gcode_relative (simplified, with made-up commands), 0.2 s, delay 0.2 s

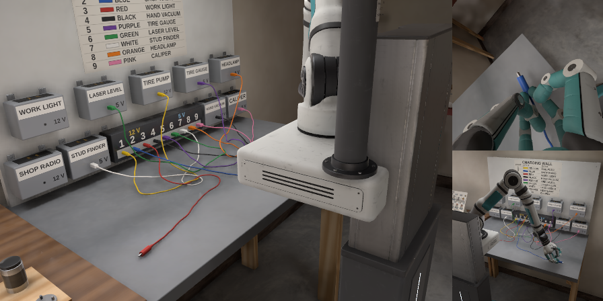R 271 -512 52, -7 -63 -77, 9 77 -63, 14, tips 0 28 100, 25 -8 108, 9 2 141, -8 -1 138, -25 -8 109. Base. Camera -283 769 526, 60 -71 -36, -78 -63 -5

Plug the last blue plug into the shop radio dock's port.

G91 G1 X0.7 Y-0.5 Z23.5 A1.2 B-0.1 C4.0 S0.4
